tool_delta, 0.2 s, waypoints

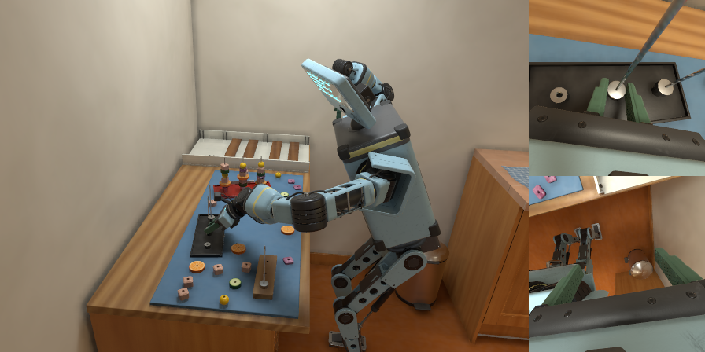R 361 566 1831, 0 100 0, 9 0 100, 110. L -181 832 1233, -71 68 18, 23 -2 97, 26. Base. Camera 1761, 1 45 89, 100 -2 0

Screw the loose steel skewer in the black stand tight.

R500500500 L502500499490500511474 B500500500
